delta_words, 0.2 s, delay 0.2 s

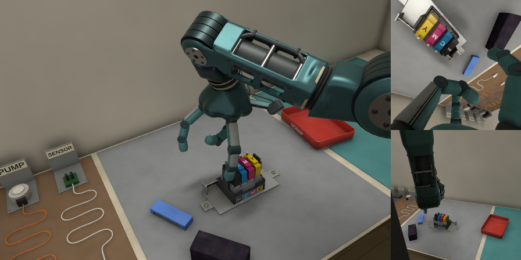R 13 417 489, -18 97 -14, -69 -22 -69, 95, tips 0 30 106, 60 35 152, -59 34 153. Base. Camera 541, -4 59 81, 100 7 0

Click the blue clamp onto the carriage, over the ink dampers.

R left 78 down 29 near 28 tipaway 1 ccw 10 tipright 4 open 1t500500499i500500500m499500500 B500500500
